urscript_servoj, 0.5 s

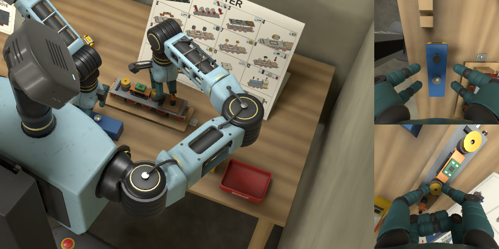R joints 88 23 -93 94 88 -87 25, 461 -40 91, -1 0 -100, 70 72 0, 19, tips 19 -19 131, 19 16 132, -19 -19 81, -19 12 105. L joints 118 28 -128 134 -87 57 107, 303 89 62, 0 0 -100, 98 17 0, 54, tips 19 35 118, 19 -35 118, -19 -35 118, -19 35 118. Torso joints 676. Base. Camera -388 -540 1459, 48 24 -84, 52 -85 6
servoj([1.5281, 0.4024, -1.6158, 1.6349, 1.5329, -1.5112, 0.4335]) # right
rq_move(211) # right
set_thumb([0.019, -0.019, 0.131]) # right
set_index([0.019, 0.016, 0.132]) # right
set_middle([-0.019, -0.019, 0.081]) # right
set_ring([-0.019, 0.012, 0.105]) # right
servoj([2.0634, 0.4942, -2.2276, 2.3385, -1.5165, 0.9896, 1.8605]) # left
rq_move(133) # left
set_thumb([0.019, 0.035, 0.118]) # left
set_index([0.019, -0.035, 0.118]) # left
set_middle([-0.019, -0.035, 0.118]) # left
set_ring([-0.019, 0.035, 0.118]) # left
set_torso([0.676])
set_base([0.000, 0.000, 0.0000])

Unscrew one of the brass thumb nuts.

servoj([1.5429, 0.3269, -1.6293, 1.5789, 1.5442, -1.5051, -0.8335]) # right
rq_move(247) # right
set_thumb([0.019, -0.008, 0.129]) # right
set_index([0.019, 0.002, 0.128]) # right
set_middle([-0.019, -0.021, 0.085]) # right
set_ring([-0.019, 0.021, 0.092]) # right
servoj([2.0765, 0.4899, -2.2342, 2.3400, -1.5064, 0.9809, 1.8570]) # left
rq_move(132) # left
set_index([0.019, -0.034, 0.118]) # left
set_torso([0.675])
set_base([0.000, 0.000, -0.0002])
